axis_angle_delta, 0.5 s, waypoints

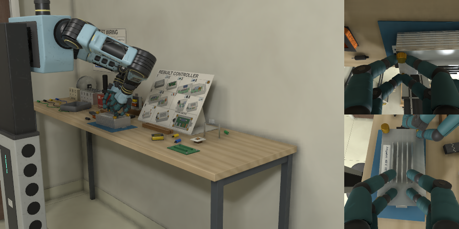R 379 -48 77, -1 57 -82, 100 1 0, 16, tips 19 -16 131, 19 16 131, -19 16 131, -19 -16 131. L 406 76 76, -50 4 -86, -7 -100 0, 10, tips 18 13 130, 19 -14 130, -19 -3 130, -19 6 129. Base. Camera -717 -1578 461, 68 70 -21, 72 -69 -1

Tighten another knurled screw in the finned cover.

right position: 0.0 0.0 -0.8; rotation: 0.56 0.54 0.63 0.2; gripper: 1.6; thumb: 0.0 0.0 0.0; index: 0.0 0.0 0.0; middle: 0.0 0.5 0.2; ring: 0.0 -1.2 0.3
left position: 0.2 0.1 0.0; rotation: -0.01 0.00 -1.00 7.9; gripper: 0.0; thumb: 0.1 -2.9 -1.7; index: 0.1 4.2 -3.2; middle: 0.0 3.7 -3.3; ring: 0.0 -3.7 -3.1
base: 0.0 0.0 0.0
